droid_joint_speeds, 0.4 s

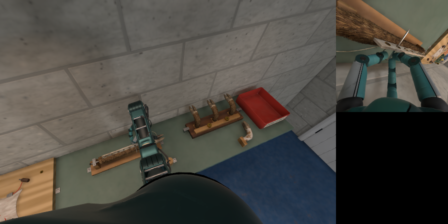R joints -37 27 72 -8 -101 -96, 396 311 99, -37 38 -85, -54 66 53, 8, tips 0 -19 152, 8 5 153, -7 4 153. Torso joints 794. Base. Head 17 54. Camera 100 22 860, 56 17 -81, 30 -96 0

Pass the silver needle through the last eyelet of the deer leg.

[0.03, 0.00, 0.12, 0.00, -0.12, -0.04, 0.94, 0.000, -0.002, 0.000, 0.000, 0.000, 0.000, 0.000, 0.000, 0.000, 0.000, 0.000, 0.000, 0.000, 0.00, 0.00]
